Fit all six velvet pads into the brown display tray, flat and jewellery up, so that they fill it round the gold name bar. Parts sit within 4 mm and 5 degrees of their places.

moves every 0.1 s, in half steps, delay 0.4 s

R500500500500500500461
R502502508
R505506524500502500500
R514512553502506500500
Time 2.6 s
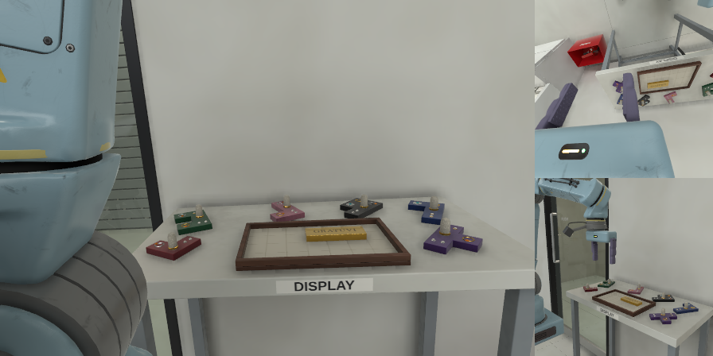C513 R560500316500600500400500505072e480439303

R521520581502510500500
R526528605502512500500
R529532621504512500500
R531534625504514498500
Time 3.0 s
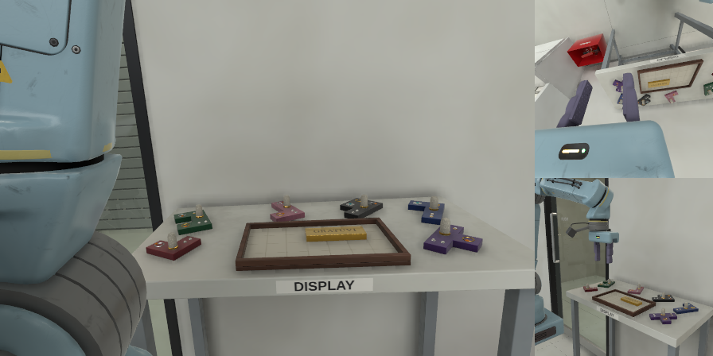C513 R560501320500600500400500507041e481439303

R531536625504516498500
R531538627504516498500
R531540625506518498500
R531544623506518498500
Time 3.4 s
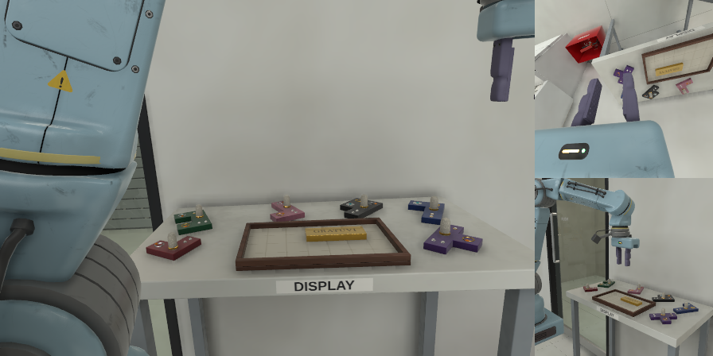C513 R566507343500600502401500515033e491442310

R531546623506518498500
R531550621504520498500
R531552619506522498500
R532558617506524496500e547576576
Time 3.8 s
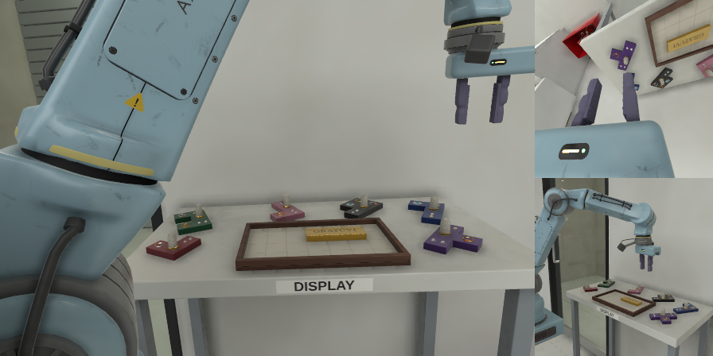C513 R573515371502600505404500528033e503450322

R532566613506526496500
R528574607508528496500
R526582601508532494500
R523584577506534494500
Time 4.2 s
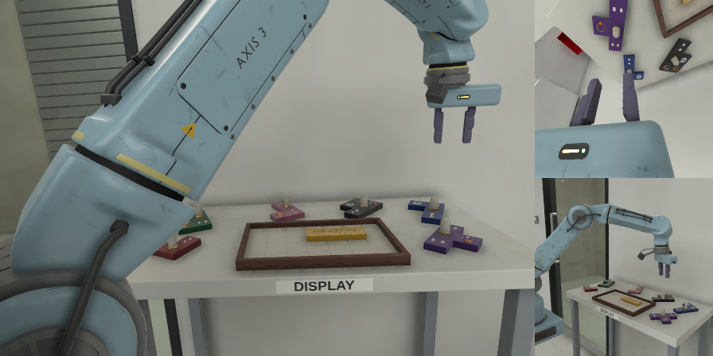C513 R580526398504600509410500543033e515463339

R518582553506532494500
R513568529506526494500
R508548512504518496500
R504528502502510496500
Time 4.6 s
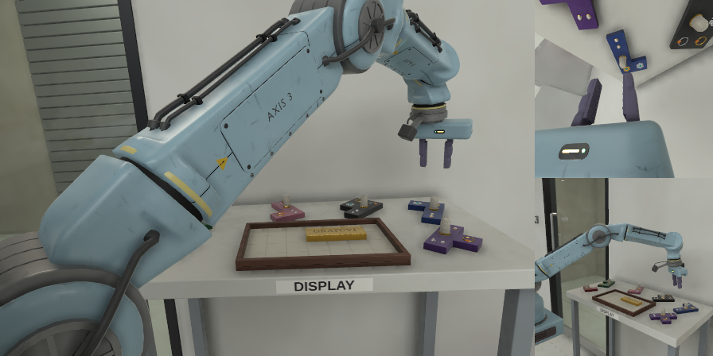C513 R586543421509599512421500561033e522483356

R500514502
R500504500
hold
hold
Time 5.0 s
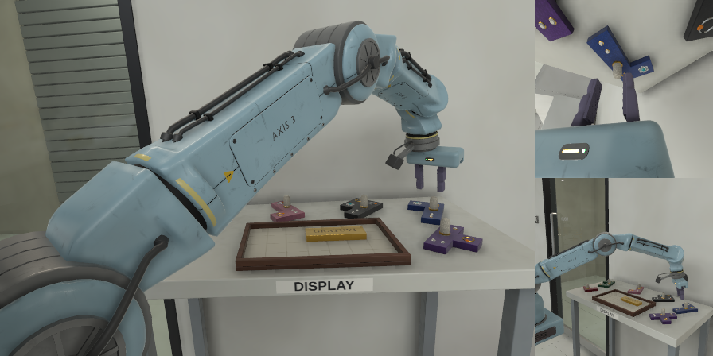C513 R588556426514598513433500574033e523492363

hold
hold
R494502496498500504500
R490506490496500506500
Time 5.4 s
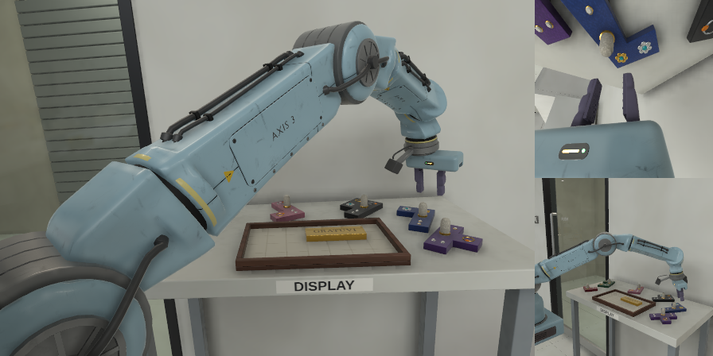C513 R588558426515598513433500575033e523492363

R487512481492500510500
R483516477487500514500
R485518481487500516500
R488520488487500514500
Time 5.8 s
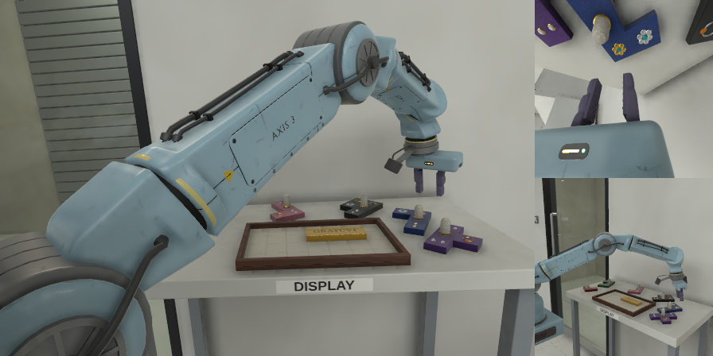C513 R587558426513598512433500575033e523492363

R494524492490500510500
R496526496494500506500
R500524498
R502516498500500500478
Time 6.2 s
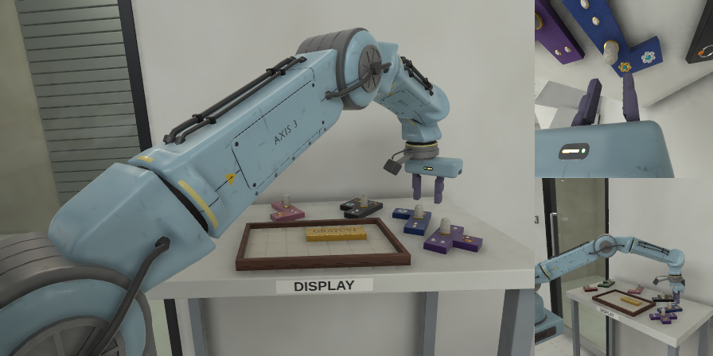C513 R584561421504600504433500575033e524494364

R502510498
R500506498
R500504500
hold
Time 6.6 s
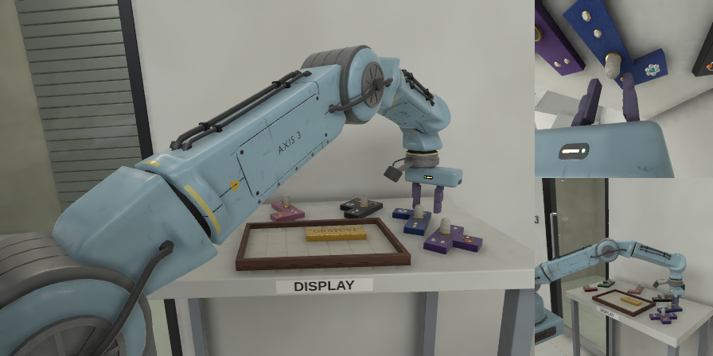C513 R583566421500600500433500575033e525499366

hold
hold
R500500500500500500514
hold
hold
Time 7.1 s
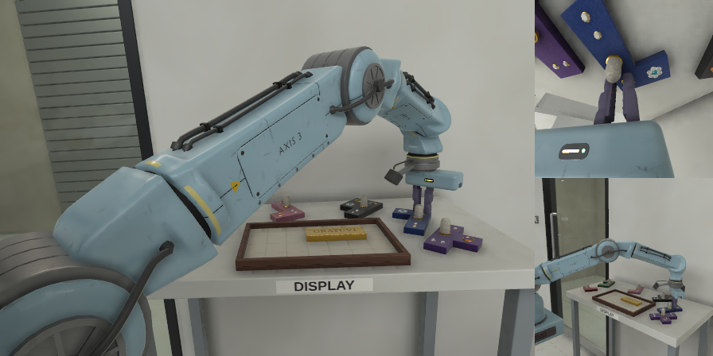C513 R584568420500600500433500575011e526499365

hold
hold
hold
R498492502
R496476504
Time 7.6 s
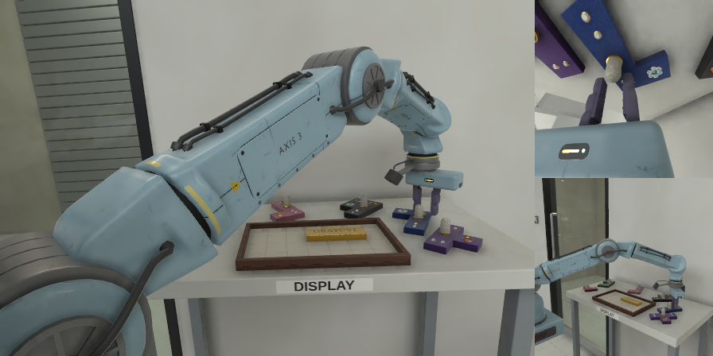C513 R584568420500600500433500575025e526499365

R494458504
R496448502
R492448494500500500508
R483460483
R475476477
R471496475
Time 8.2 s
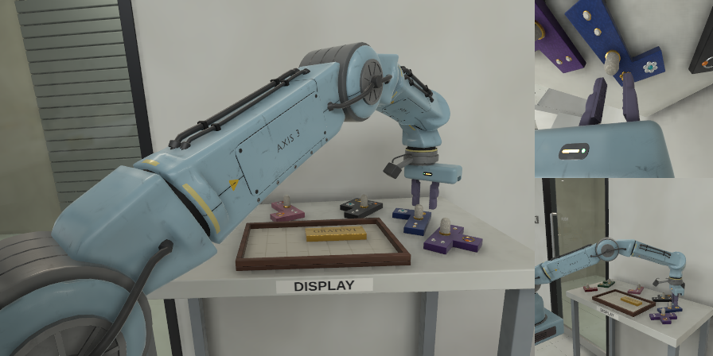C513 R583564421500600500433500575025e525497365

R477512479
R486518487
R496516496
R500510500
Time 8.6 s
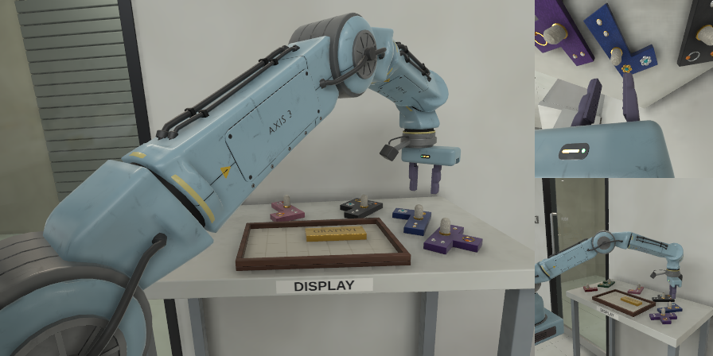C513 R579554418500600500433500575033e521489362

R500506500
hold
hold
hold
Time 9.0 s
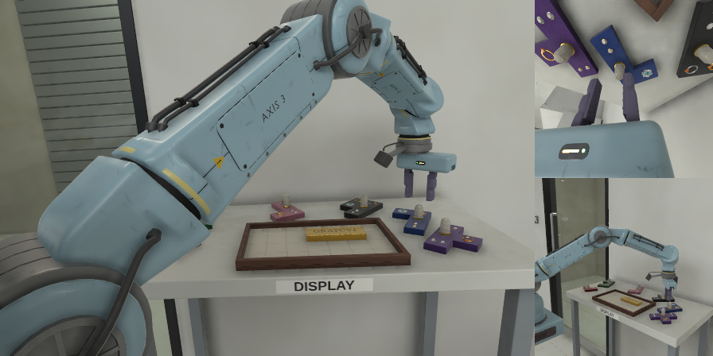C513 R576557415500600500434500575033e519484360

R506504506
R510510510
R514522513
R514530511
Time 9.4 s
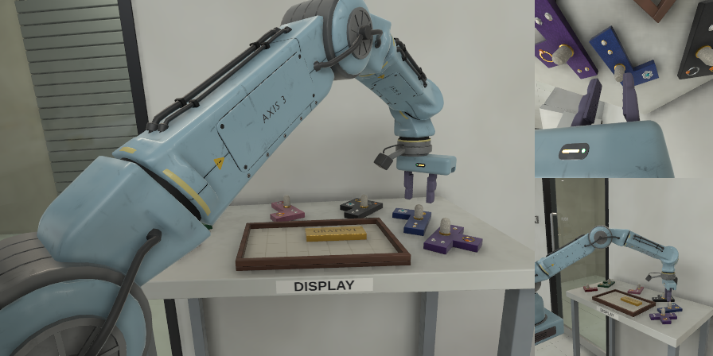C513 R576558415500600500433500575033e520484360

R510534506
R504530502
R502522500
R502516498500500500478
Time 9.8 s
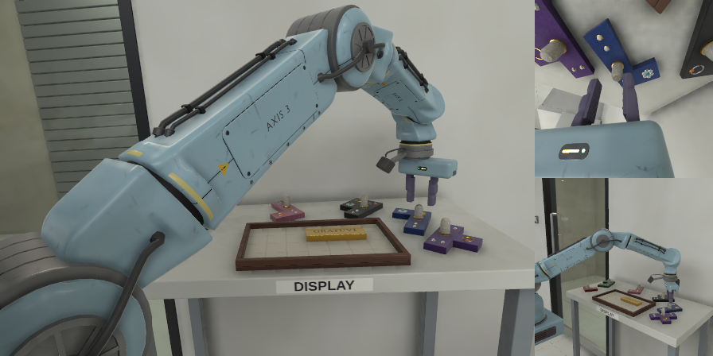C513 R578561417500600500433500575033e521488362

R500508498
R500504498
R500502500
hold
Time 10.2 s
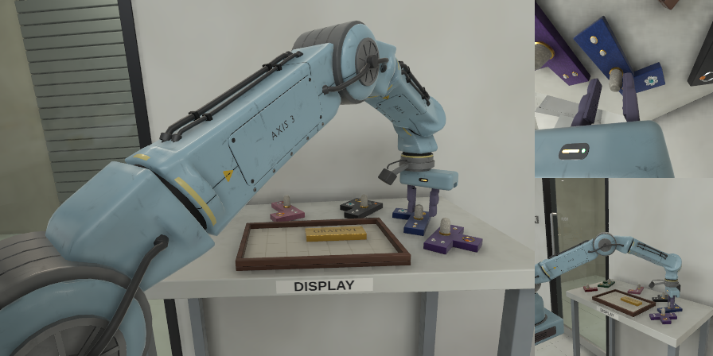C513 R579567418500600500433500575033e523492363

hold
hold
R500502500500500500490
hold
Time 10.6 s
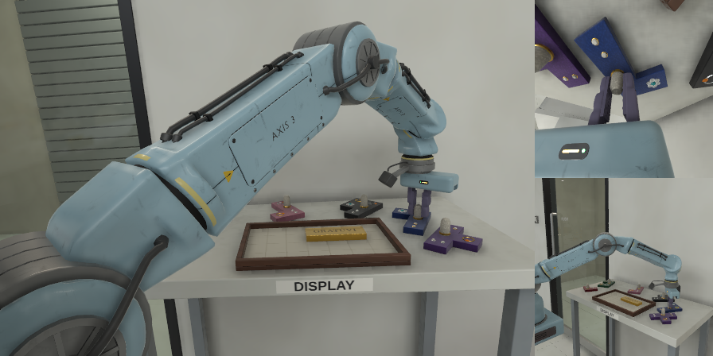C513 R579568417500600500433500575016e523492363

hold
R500488500
R500472500500498500500
R494444500500486500500
R482426499500470502500
R458426494500444500500
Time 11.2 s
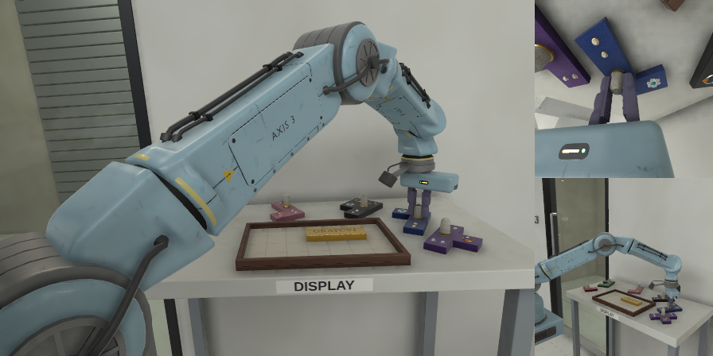C513 R579568417500600500433500575016e523492363

R430438491500422500500
R410460491500410500500e464424459
R400482488500408500500
R398496486500408500500
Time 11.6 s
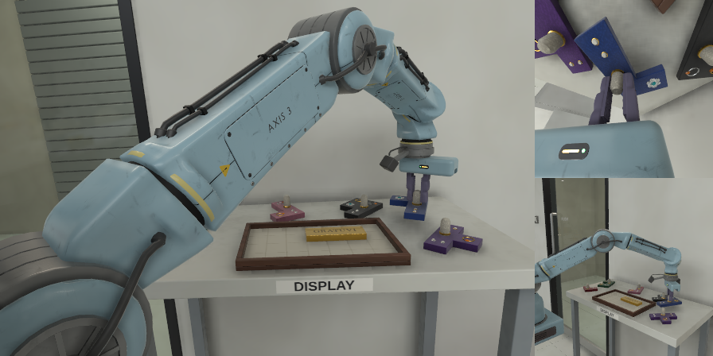C513 R578557417500600500426500567016e521487362

R396498488500408500500
R396500488500408500500
R398500488500410502500
R400506488500410502500
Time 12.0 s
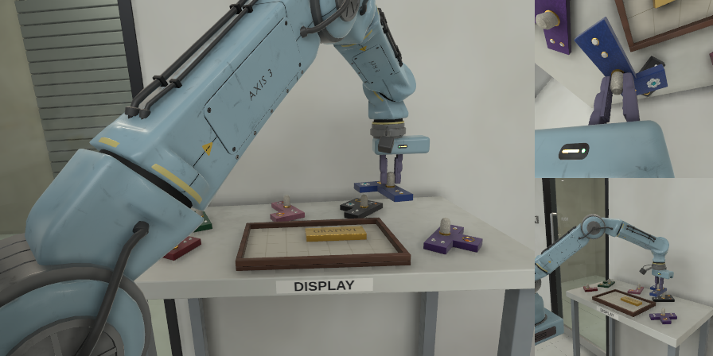C513 R560548415500600500400500509016e513471353

R408516488500414500500
R430534491500426500500
R456544496500438500500
R482544499500460502500
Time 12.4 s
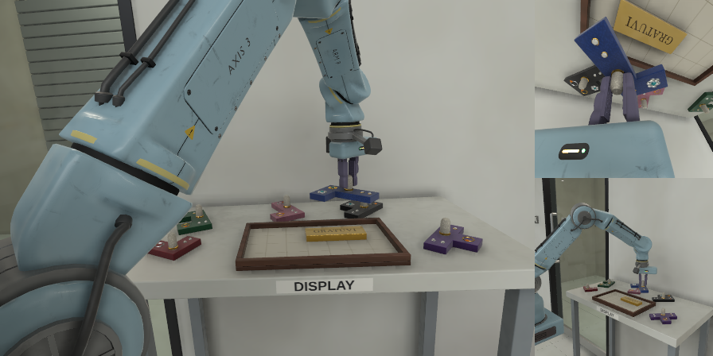C513 R540548413500600500414501450016e506461346

R494532500500480500500
R500518500500492500500
R500510500
hold
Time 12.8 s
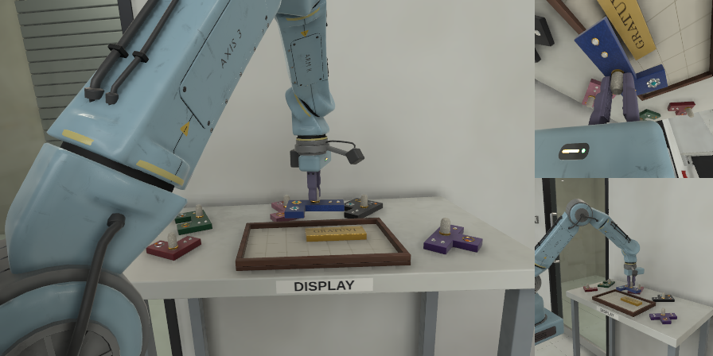C513 R522555411500600500462500407016e504459345

hold
R500500500
hold
hold
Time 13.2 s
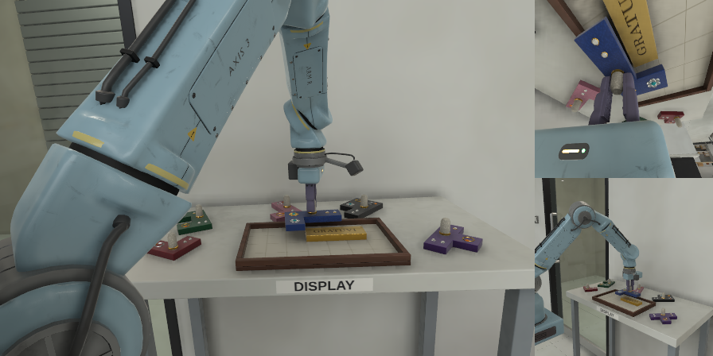C513 R521560411500600500472500404016e506461346

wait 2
R502502502
R502504502500502500500
R500508502
R500508500
R500510500
R500510500
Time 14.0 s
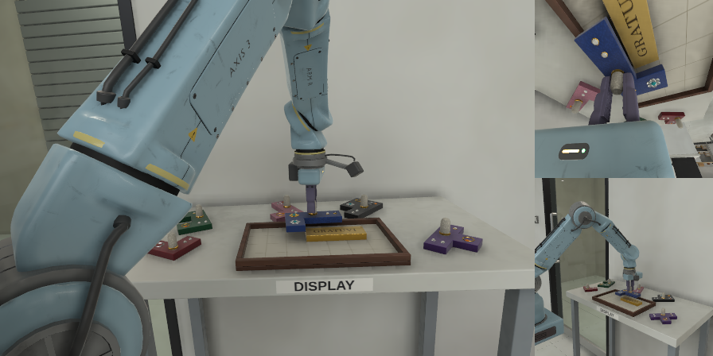C513 R521560411500600500471500404016e506461347

R500510500
R500510500
R500510500
R502510500
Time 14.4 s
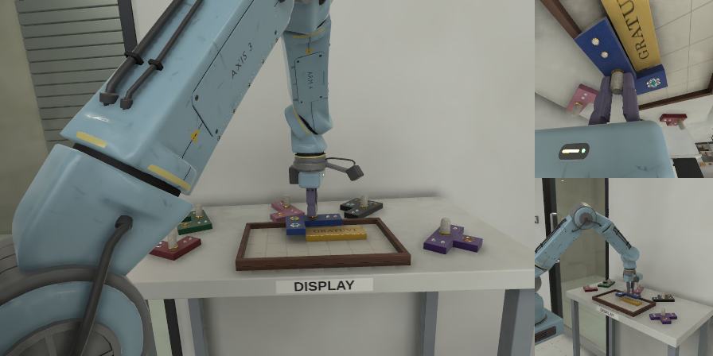C513 R521562411500600500471500404016e506462347

R502508500
R500506500
hold
hold
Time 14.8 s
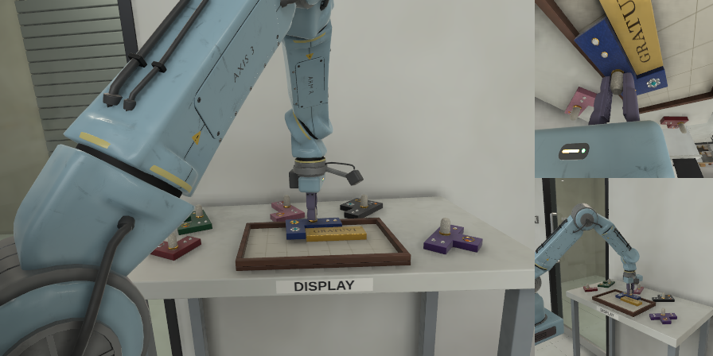C513 R521565411500600500471500404016e507463348

hold
R500500500500500500510
R500500500500500500509
hold
hold
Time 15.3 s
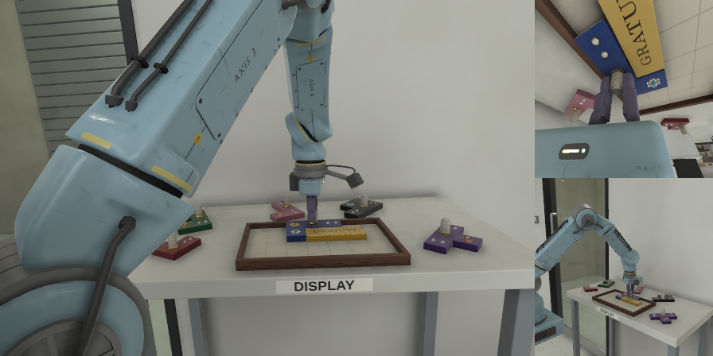C513 R521566411500600500471500404016e507464349

R500492498
R498476494
R498460494
R498448500
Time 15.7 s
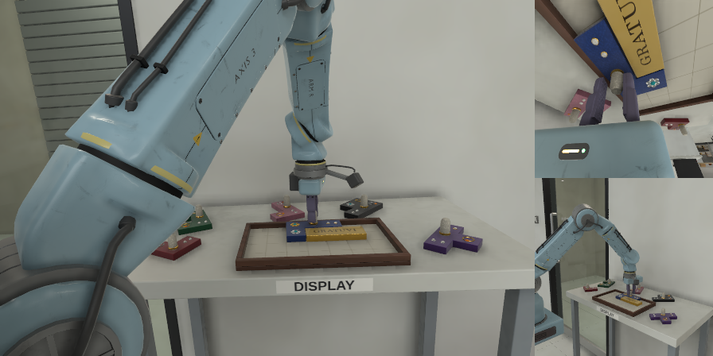C513 R521566411500600500471500404025e507464349

R495450516500500500508e492490490
R491464538500502500500
R486482563500506500500
R477494587500508500500
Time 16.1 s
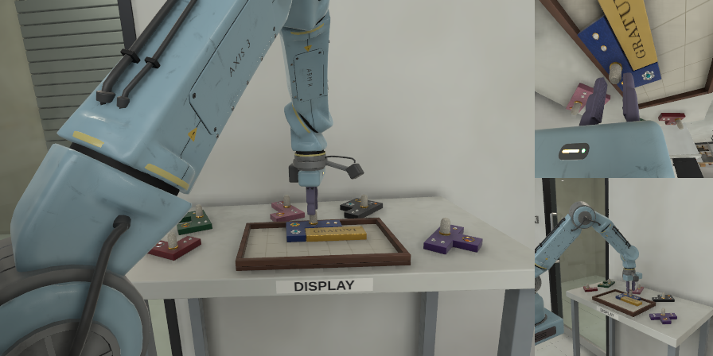C513 R521559410500600500471500404025e506461347

R474500599500510500500
R476502599500510500500
R479506585500508500500
R481512569500506500500
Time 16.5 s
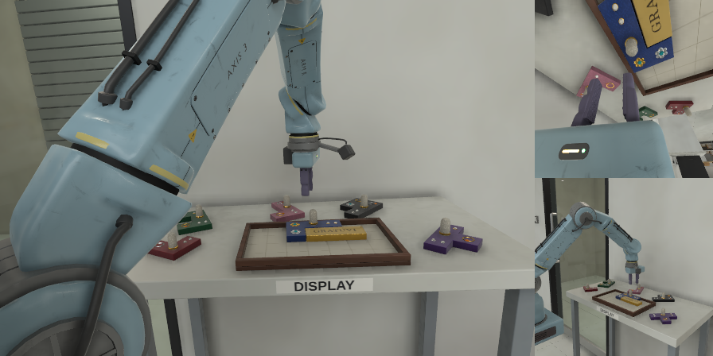C513 R519552420500600500468500405033e504462349

R488518548500506500500
R495520524
R498518508
R500512502
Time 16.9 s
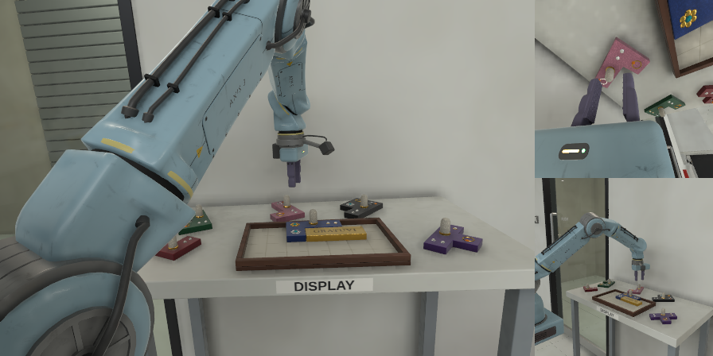C513 R514553440500600500462500408033e501472364

R500506500
hold
hold
hold
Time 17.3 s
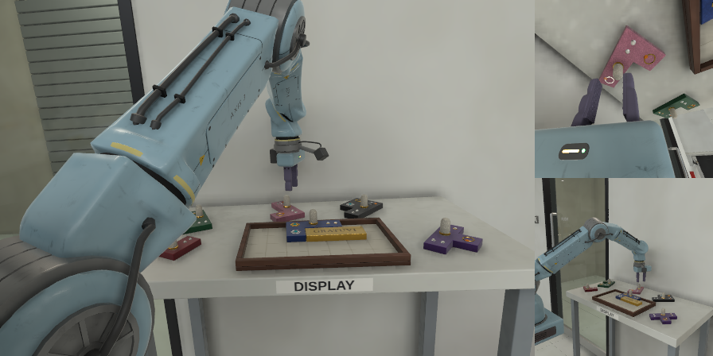C513 R512557445500600500460500409033e500478370

R496504504
R492510508
R488522510
R488530510
R492534506
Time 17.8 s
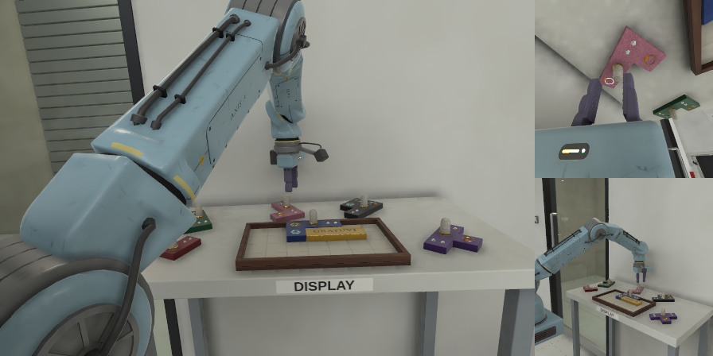C513 R512558445500600500460500408033e500478370

R498530504
R500520502
R500514502500500500478
R500508502
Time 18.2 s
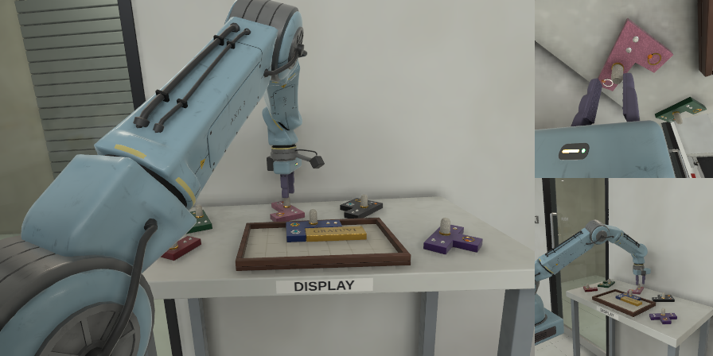C513 R510563447500600500460500408033e500481373

R502506502
hold
hold
R500490500
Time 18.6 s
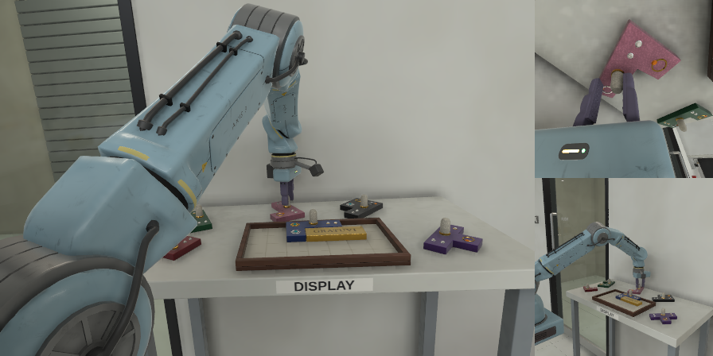C513 R510567448500600500460500409026e500483374

R502472498
R504442492502510500490
R509422482500524500500
R522422453500552500500
